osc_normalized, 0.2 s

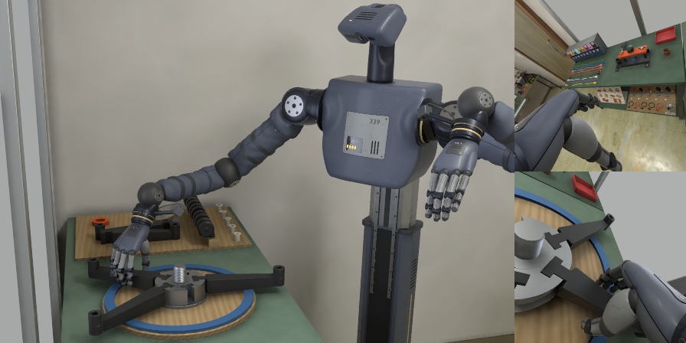R 539 -454 51, 1 -1 -100, 98 20 1, 62, tips 19 6 124, 22 82 129, 4 83 128, -13 83 124, -28 90 109. L 440 330 384, 0 0 -100, -100 0 0, 96, tips 15 12 123, 21 -106 124, 4 -106 125, -13 -107 122, -28 -104 102. Base. Camera 1683 735 796, -79 -55 -27, -57 82 2

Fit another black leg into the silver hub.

[0.000, 0.000, 0.000, 0.000, 0.000, 0.000, -0.25, -0.017, 0.027, 0.009, 0.001, 0.007, -0.005, -0.002, -0.022, -0.010, 0.002, -0.017, -0.010, 0.000, 0.000, 0.000, 0.000, 0.000, 0.000, 0.000, 0.000, 0.000, -1.00, 0.000, 0.000, 0.000, 0.000, 0.000, 0.000, 0.000, 0.000, 0.000, 0.000, 0.000, 0.000, 0.000, 0.000, 0.000, 0.000, 0.000, 0.000]
